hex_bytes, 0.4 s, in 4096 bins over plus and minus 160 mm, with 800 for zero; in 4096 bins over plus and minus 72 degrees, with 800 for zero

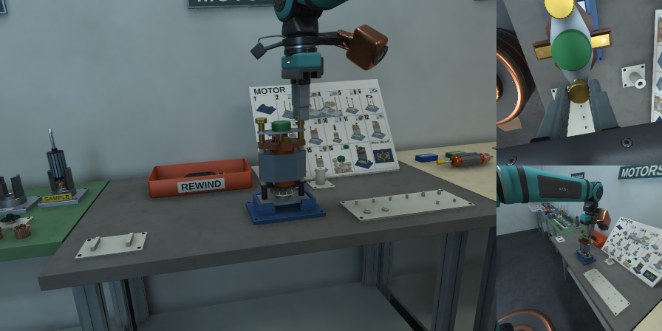R 106 94 697, 0 100 0, -20 0 98, 23. Base. Camera 313, -2 28 96, 100 6 0

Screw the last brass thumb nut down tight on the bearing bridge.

7FB7FF8008037FE7FDB00800800800
